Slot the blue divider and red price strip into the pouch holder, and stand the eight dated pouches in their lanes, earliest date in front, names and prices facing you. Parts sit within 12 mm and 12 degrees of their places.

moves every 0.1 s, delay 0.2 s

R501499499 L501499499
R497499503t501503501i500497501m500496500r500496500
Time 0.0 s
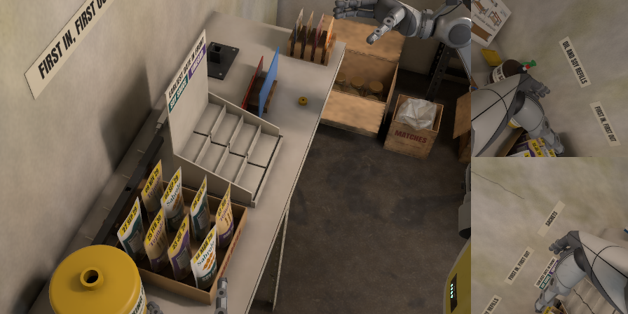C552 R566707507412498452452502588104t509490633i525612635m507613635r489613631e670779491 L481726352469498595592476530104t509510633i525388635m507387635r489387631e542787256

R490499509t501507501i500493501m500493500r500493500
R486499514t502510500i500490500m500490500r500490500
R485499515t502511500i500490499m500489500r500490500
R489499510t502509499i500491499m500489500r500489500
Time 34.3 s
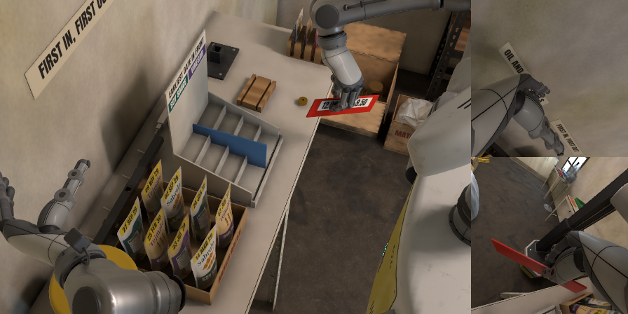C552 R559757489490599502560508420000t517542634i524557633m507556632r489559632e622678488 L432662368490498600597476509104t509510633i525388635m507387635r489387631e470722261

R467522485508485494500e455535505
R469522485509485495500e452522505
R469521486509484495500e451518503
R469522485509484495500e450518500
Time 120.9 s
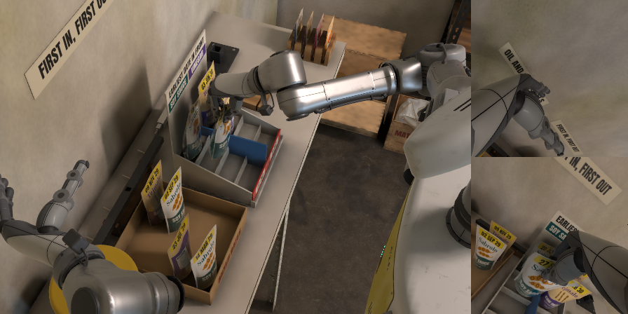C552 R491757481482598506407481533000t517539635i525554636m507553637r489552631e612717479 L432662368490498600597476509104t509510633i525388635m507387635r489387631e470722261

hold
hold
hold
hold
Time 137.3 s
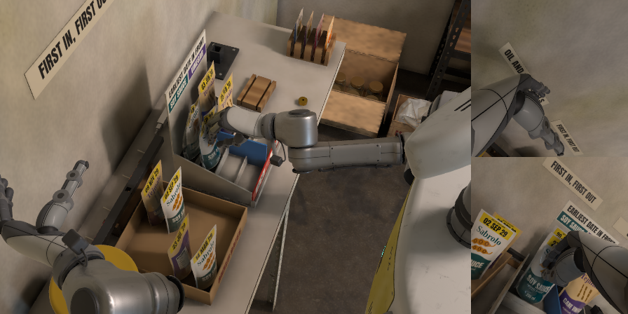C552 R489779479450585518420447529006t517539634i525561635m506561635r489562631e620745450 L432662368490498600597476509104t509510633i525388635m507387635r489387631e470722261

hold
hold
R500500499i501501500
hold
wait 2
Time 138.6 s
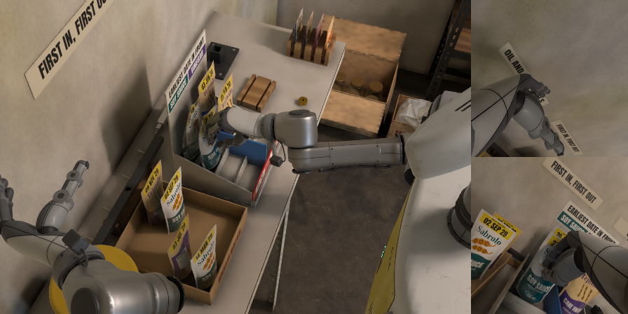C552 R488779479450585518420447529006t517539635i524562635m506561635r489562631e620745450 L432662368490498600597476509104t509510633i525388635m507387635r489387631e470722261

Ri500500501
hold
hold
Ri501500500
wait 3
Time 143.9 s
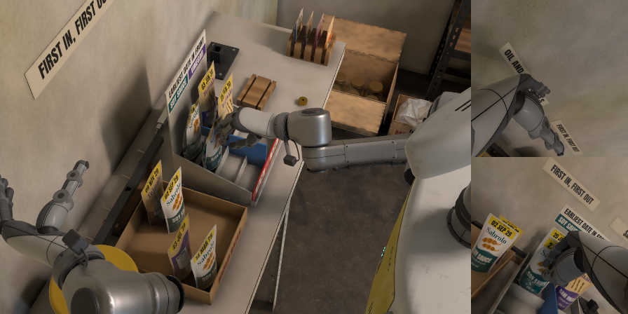C552 R497776476453586517419450529006t517539635i525561635m506561635r489562631e629740450 L432662368491498600597476509104t509510633i525388635m507387635r489387631e470722261

R501499499
hold
hold
hold
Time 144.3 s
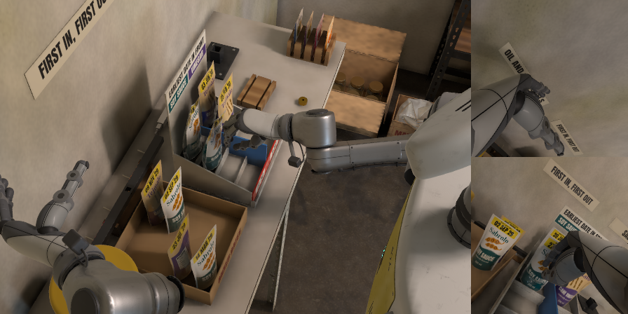C552 R499776475453586517418450529006t517539635i525561635m506561635r489562631e630740450 L432662368490498600597476509104t509510633i525388635m507387635r489387631e470722261

hold
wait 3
R499503500501500502500
R499509501502500505500
R499514501502500507500
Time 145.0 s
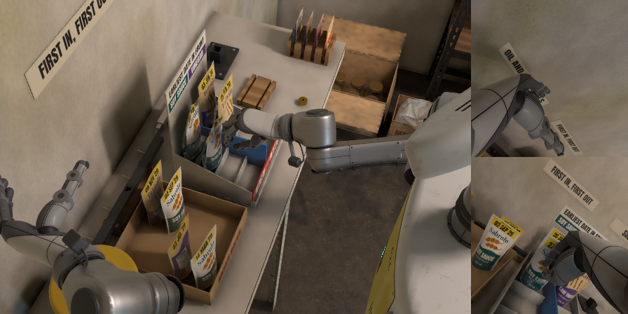C552 R498777475452586517419449529006t517539635i525561635m506561635r489562631e630741449 L432662368490498600597476509104t509510633i525388635m507387635r489387631e470722261

R498516501503500508500
R497517502503500508500
R495515502502500507500
R492508502501500504500
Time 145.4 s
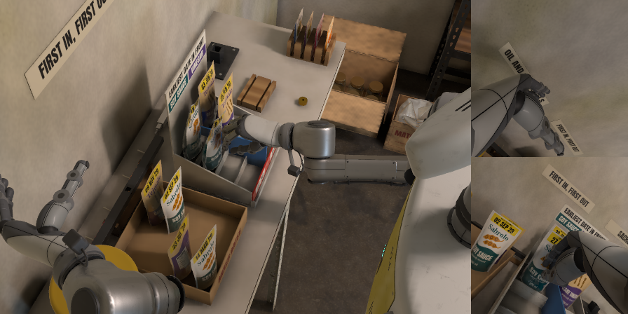C552 R497783476443579520425439526006t517539635i525561635m506561635r489562631e627752433 L432662368490498600597476509104t509510633i525388635m507387635r489387631e470722261

R490502504501501502500
R490500505
R491499504500500500500
R494499502
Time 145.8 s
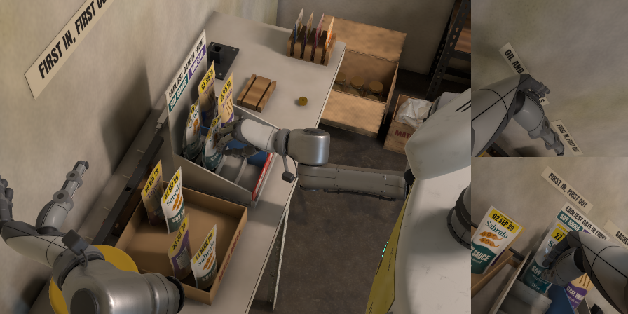C552 R493786478439577522428436526006t517539635i525561635m506561635r489562631e621756429 L432662368490498600597476509104t509510633i525388635m507387635r489387631e470722261

hold
R501499499
Rm501500501
hold
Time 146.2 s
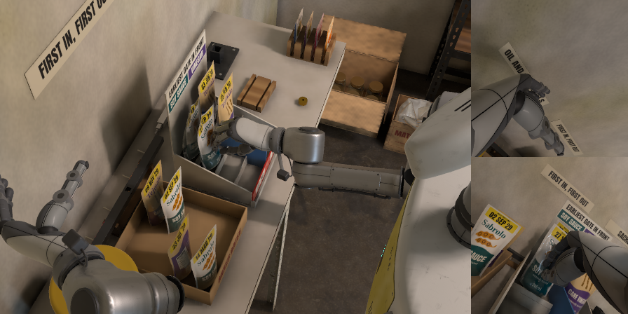C552 R491786479440577521428436526006t517539635i525561635m506561635r489562631e619756430 L432662368490498600597476509104t509510633i525388635m507387635r489387631e470722261

hold
hold
R500499500
R498499501
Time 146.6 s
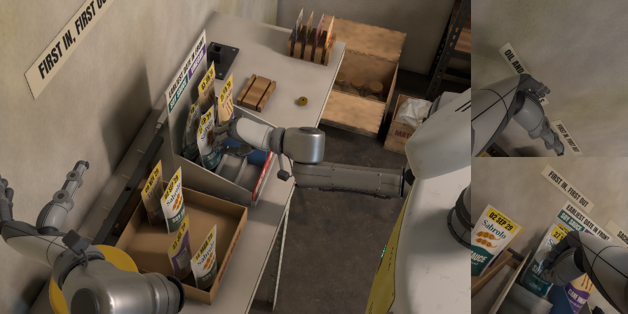C552 R491785479440577521428436526006t517539635i525561635m507561636r489562631e620756430 L432662368490498600597476509104t509510633i525388635m507387635r489387631e470722261

R496499501
R496499501m499501499
R495499502
R495499502
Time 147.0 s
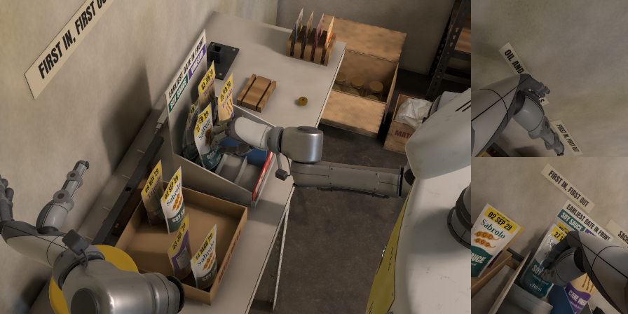C552 R489785479440577521428436526006t517539635i525561635m507561635r489562631e618756431 L432662368490498600597476509104t509510633i525388635m507387635r489387631e470722261

R495499502
R496500501
R496500501m500502501
hold
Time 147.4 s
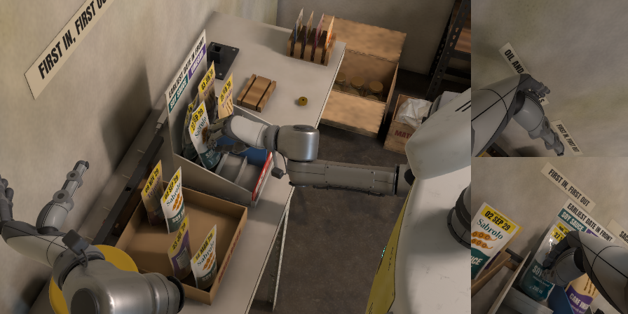C552 R487785480440577521428436526005t517539635i525561635m506561634r489562631e616756432 L432662368490498600597476509104t509510633i525388635m507387635r489387631e470722261

hold
Ri501501500m501502502
hold
hold
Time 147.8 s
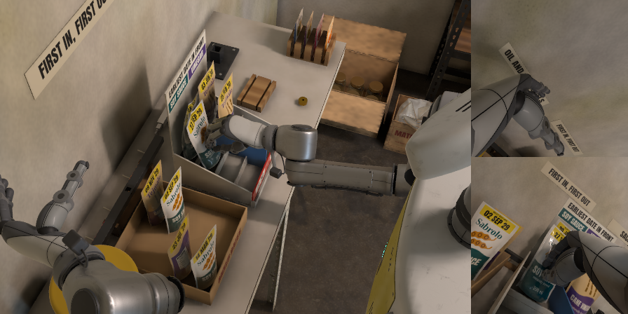C552 R487785481440577522428436526005t517539635i525561635m506561635r489562631e615756432 L432662368491498600597476509104t509510633i525388635m507387635r489387631e470722261

hold
Ri500502501
Rm500503501
hold
hold
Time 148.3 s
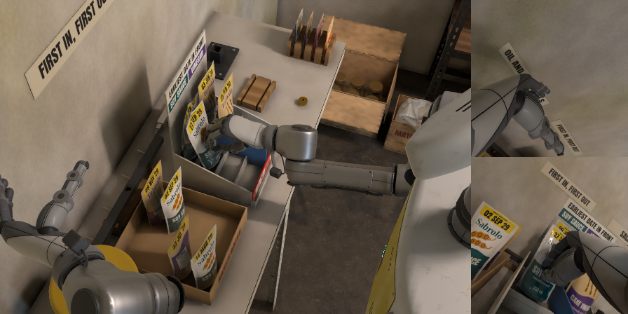C552 R487785481440577522428436526006t517539635i525561635m507561635r489562631e615756432 L432662368490498600597476509104t509510633i525388635m507387635r489387631e470722261

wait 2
R502499499
R505499498
R506499497i499501500m499502501
R506499497
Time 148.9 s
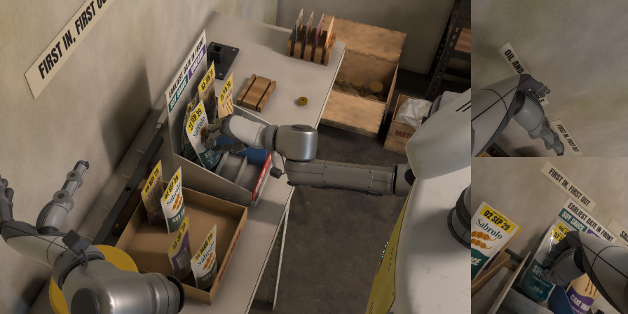C552 R487785480440577522428436526006t517539635i525562636m507562635r489562631e616756432 L432662368491498600597476509104t509510633i525388635m507387635r489387631e470722261

R507500497
R507499497i500499500
R506499497
R506499497i501499500m501500500
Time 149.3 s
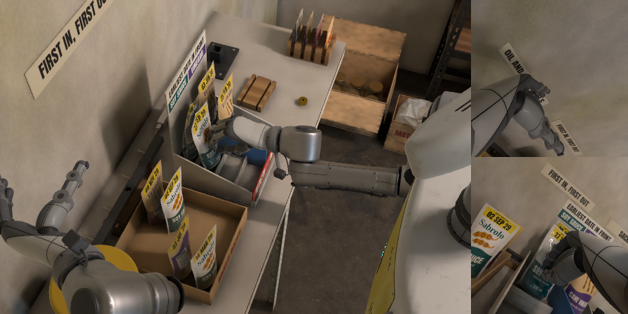C552 R490786479440577521428436526007t517539635i524562636m506563636r489562631e619756431 L432662368490498600597476509104t509510633i525388635m507387635r489387631e470722261

R507499497m501499500
R507499497m501499499
R507499497m500499499
R508498497
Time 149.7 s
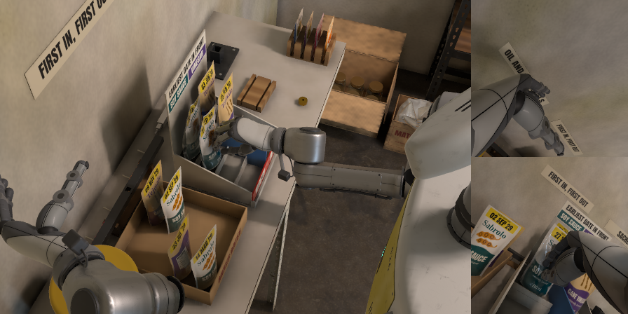C552 R492785478440577521428436526006t517539635i525561636m507562636r489562631e621755430 L432662368491498600597476509104t509510633i525388635m507387635r489387631e470722261

R510498496
R512498495
R512498494
R510497495
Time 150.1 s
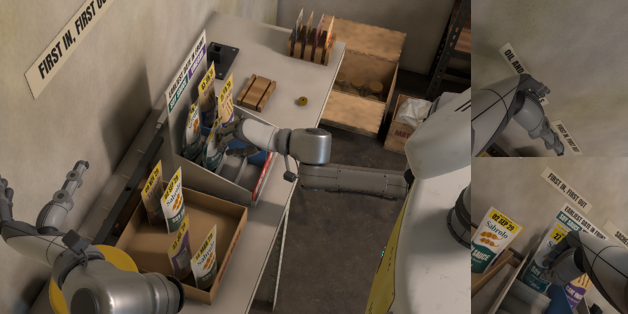C552 R496785477440577521428436526006t517539635i525561636m507561635r489562631e625755428 L432662368491498600597476509104t509510633i525388635m507387635r489387631e470722261

R506498497
hold
R501500499
hold
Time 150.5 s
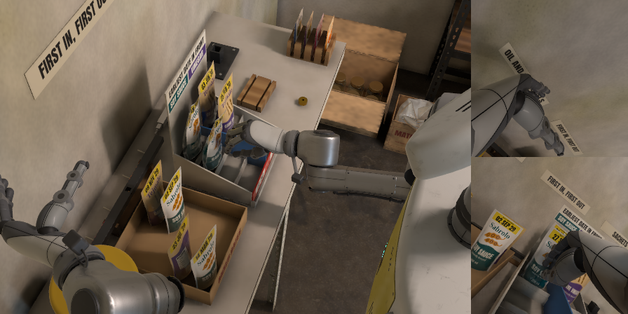C552 R499784476440577522428436526006t517539635i525561636m507561635r489562631e627754427 L432662368490498600597476509104t509510633i525388635m507387635r489387631e470722261

hold
hold
hold
R501499499
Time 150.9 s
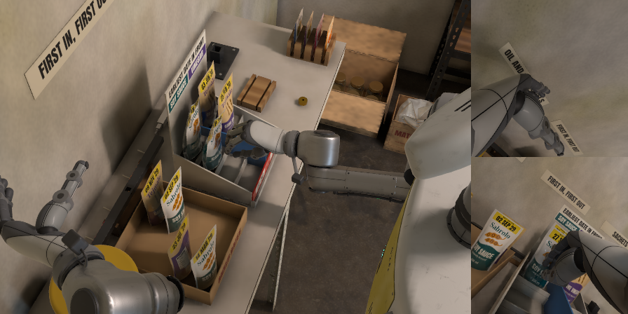C552 R499785476440577521428436526006t517539635i525561636m507561635r489562631e627754426 L432662368491498600597476509104t509510633i525388635m507387635r489387631e470722261

hold
hold
hold
hold
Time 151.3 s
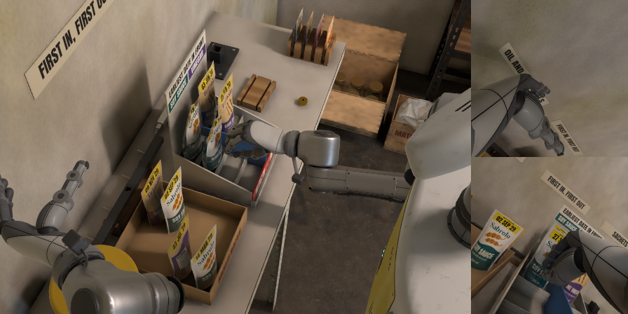C552 R499785476440577521428436526006t517539635i525561636m507561635r489562631e627754426 L432662368491498600597476509104t509510633i525388635m507387635r489387631e470722261

hold
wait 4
R501499500501501500500
hold
Re497504492
